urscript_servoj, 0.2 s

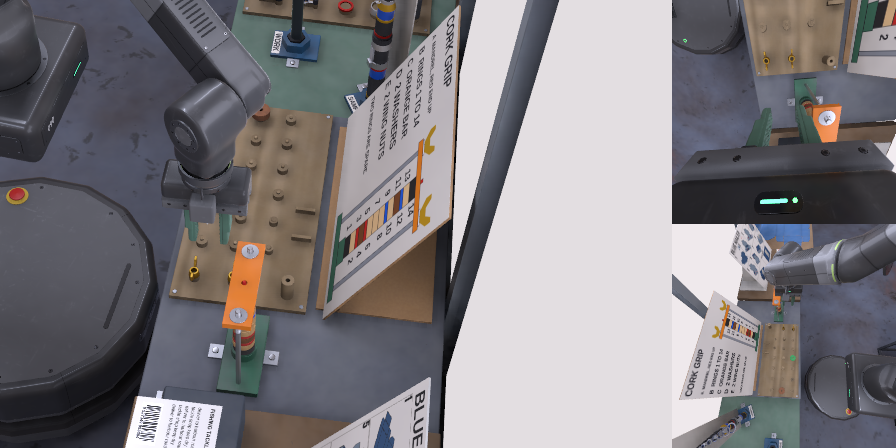R joints 29 42 79 0 58 56, 499 -313 195, 1 0 -100, 100 9 1, 32. Torso joints 485. Base. Camera 753 -1185 1402, -6 61 -79, 98 18 7
servoj([0.4991, 0.7338, 1.3843, 0.0045, 1.0153, 0.9743])
rq_move(182)
set_torso([0.485])
set_base([0.000, 0.000, 0.0000])

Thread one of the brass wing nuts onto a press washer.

servoj([0.4808, 0.7610, 1.4963, 0.0032, 0.8790, 0.9929])
set_base([0.000, 0.000, -0.0004])
